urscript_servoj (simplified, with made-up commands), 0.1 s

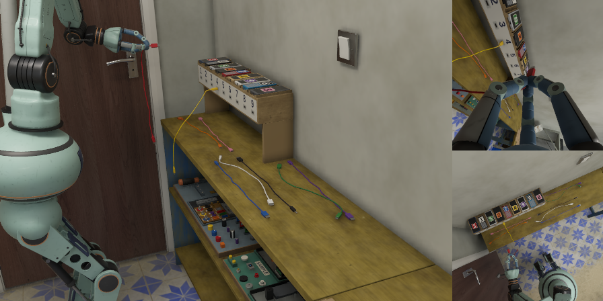R joints -56 7 139 81 -74 5, 386 176 1130, 91 -31 -27, 2 -64 77, 0, tips 0 -7 148, 5 3 147, -6 4 147. Torso joints 277. Base. Camera -139 -1677 1460, 38 85 -37, 90 -43 -5
servoj([-0.9772, 0.1214, 2.4322, 1.4206, -1.2959, 0.0948])
rq_move(255)
set_thumb([0.000, -0.007, 0.148])
set_index([0.005, 0.003, 0.147])
set_middle([-0.006, 0.004, 0.147])
set_torso([0.277])
set_base([0.000, 0.000, 0.0000])

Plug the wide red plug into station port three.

servoj([-0.9751, 0.1221, 2.4312, 1.4184, -1.2935, 0.0944])
set_thumb([0.000, 0.003, 0.143])
set_index([-0.005, -0.003, 0.141])
set_middle([0.003, -0.002, 0.141])
set_base([-0.033, -0.026, -0.0010])
